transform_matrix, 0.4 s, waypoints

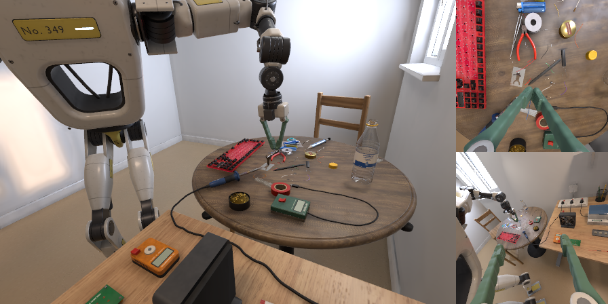R 420 -98 485, 9 88 -47, 95 -23 -24, 124. L 286 640 104, -2 10 -99, 75 65 6, 0. Camera 991 288 415, -90 21 -39, 25 96 -7
right matrix: 0.313 0.945 0.091 0.420 0.426 -0.225 0.876 -0.098 0.849 -0.235 -0.473 0.485; gripper: 0.124
left matrix: -0.657 0.754 -0.015 0.286 0.749 0.654 0.103 0.640 0.088 0.056 -0.995 0.104; gripper: 0.000

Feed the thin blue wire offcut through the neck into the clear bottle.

right matrix: 0.313 0.945 0.091 0.421 0.426 -0.226 0.876 -0.098 0.849 -0.235 -0.474 0.485
left matrix: -0.500 0.858 0.119 0.313 0.838 0.444 0.318 0.677 0.220 0.259 -0.941 0.150
